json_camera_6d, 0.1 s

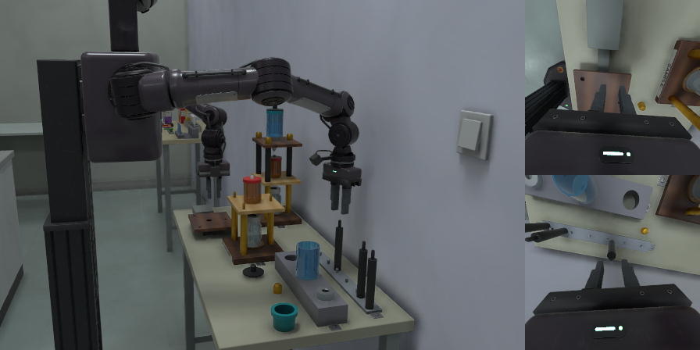R 216 91 1379, -2 97 23, -52 -20 83, 32. L -176 72 1796, 0 97 23, 96 -6 26, 22. Base. Camera 602, 1 -97 -23
{"right": {"position": [0.216, 0.091, 1.379], "rotation": [-0.853, 0.106, -0.511, -0.522, -0.202, 0.829], "gripper": 0.032}, "left": {"position": [-0.176, 0.072, 1.796], "rotation": [-0.267, -0.223, 0.938, 0.964, -0.058, 0.261], "gripper": 0.022}, "base": [0.000, 0.000, 0.000]}

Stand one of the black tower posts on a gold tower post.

{"right": {"position": [0.218, 0.094, 1.379], "rotation": [-0.857, 0.108, -0.504, -0.516, -0.201, 0.833], "gripper": 0.032}, "left": {"position": [-0.176, 0.072, 1.796], "rotation": [-0.267, -0.223, 0.937, 0.964, -0.058, 0.261], "gripper": 0.022}, "base": [0.000, 0.000, 0.000]}
